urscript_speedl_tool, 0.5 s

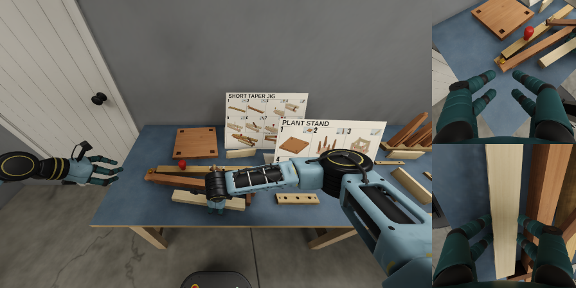R 5 590 260, 1 97 24, 13 -24 96, 36, tips 19 -25 130, 19 27 131, -19 26 131, -19 -26 131. L -367 443 306, 42 77 49, 76 0 -65, 26, tips 19 21 131, 19 -21 131, -19 -21 131, -19 21 131. Base. Head 0 45. Camera 616, 0 71 70, 100 0 0

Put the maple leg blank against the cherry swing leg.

speedl(in_tool([0.000, -0.001, 0.002, 0.00, 0.00, 0.00]), a=5) # right
rq_move(133) # right
set_thumb([0.000, -0.046, 0.006]) # right
set_index([0.000, 0.059, 0.012]) # right
set_middle([0.000, 0.059, 0.010]) # right
set_ring([0.000, -0.062, 0.014]) # right
speedl(in_tool([0.000, 0.000, 0.000, 0.00, 0.00, 0.00]), a=5) # left
rq_move(196) # left
set_thumb([0.000, 0.000, 0.000]) # left
set_index([0.000, 0.000, 0.000]) # left
set_middle([0.000, 0.000, 0.000]) # left
set_ring([0.000, 0.000, 0.000]) # left
set_base([0.000, 0.000, 0.000])
set_head([0.00, 0.00])
